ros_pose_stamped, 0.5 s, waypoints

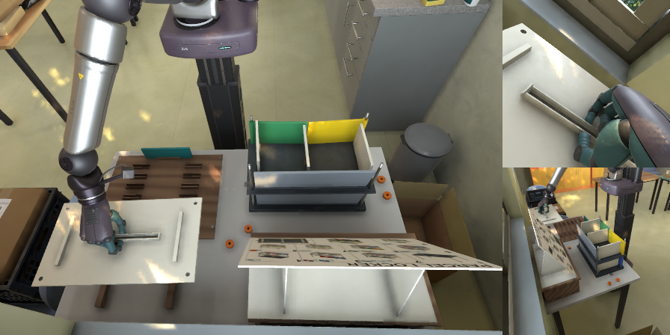R 651 -170 211, -2 8 -100, 100 10 -1, 6, tips 18 31 108, 18 60 110, 6 45 63, -10 43 56, -22 42 51. Base. Camera 921 216 917, -57 -7 -82, -3 100 -6
pose: {position: {x: 0.6510, y: -0.1701, z: 0.2108}, orientation: {x: -0.672, y: -0.740, z: -0.022, w: 0.033}}
gripper: {position: 0.0058}
thumb: {thumb_x: 0.0178, thumb_y: 0.0314, thumb_z: 0.1076}
index: {index_x: 0.0179, index_y: 0.0595, index_z: 0.1096}
middle: {middle_x: 0.0063, middle_y: 0.0449, middle_z: 0.0628}
ring: {ring_x: -0.0103, ring_y: 0.0429, ring_z: 0.0560}
little: {little_x: -0.0219, little_y: 0.0415, little_z: 0.0510}
base: {forward: 0.0000, left: 0.0000, turn_left: 0.000}

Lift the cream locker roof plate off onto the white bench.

pose: {position: {x: 0.6924, y: -0.1893, z: 0.1336}, orientation: {x: -0.673, y: -0.739, z: -0.023, w: 0.030}}
gripper: {position: 0.0000}
thumb: {thumb_x: 0.0168, thumb_y: 0.0514, thumb_z: 0.0946}
index: {index_x: 0.0239, index_y: 0.0364, index_z: 0.0906}
middle: {middle_x: 0.0063, middle_y: 0.0449, middle_z: 0.0627}
ring: {ring_x: -0.0106, ring_y: 0.0424, ring_z: 0.0557}
little: {little_x: -0.0215, little_y: 0.0415, little_z: 0.0509}
base: {forward: 0.0000, left: 0.0001, turn_left: 0.000}
